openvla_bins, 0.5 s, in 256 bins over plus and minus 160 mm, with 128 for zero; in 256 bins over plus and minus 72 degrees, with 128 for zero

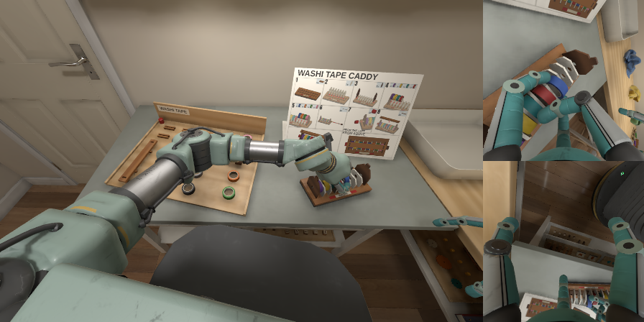R 515 211 405, 0 65 76, -98 -15 13, 142, tips 0 -82 147, 71 41 147, -71 41 147. L 330 45 586, 72 26 64, 63 -63 -45, 44, tips 0 -29 102, 28 -15 148, -25 -15 148. Base. Head 12 50. Camera 548, 0 -65 -76

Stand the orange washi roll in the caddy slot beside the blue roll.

128 128 128 128 128 128 255 128 128 128 128 128 128 128 128 128 128 128 128 128 128 128 93 128 128 127 136 125 129 120 125 129 128 128 128 128 128
